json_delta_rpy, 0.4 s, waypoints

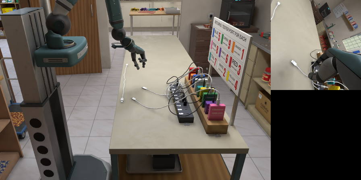R 447 147 169, 20 -22 -96, 74 68 0, 14, tips 15 26 124, 15 68 126, 6 43 74. Base. Camera 464 -1084 639, -4 89 -45, 100 3 -1

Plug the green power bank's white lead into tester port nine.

{"arm": {"position": {"x": 20.6, "y": 42.0, "z": -117.7}, "rotation": {"roll": -0.5, "pitch": -0.2, "yaw": 4.8}, "thumb": {"thumb_x": -0.1, "thumb_y": 0.2, "thumb_z": 0.0}, "index": {"index_x": -0.1, "index_y": 0.2, "index_z": 0.0}, "middle": {"middle_x": -0.3, "middle_y": -0.3, "middle_z": -0.6}}}
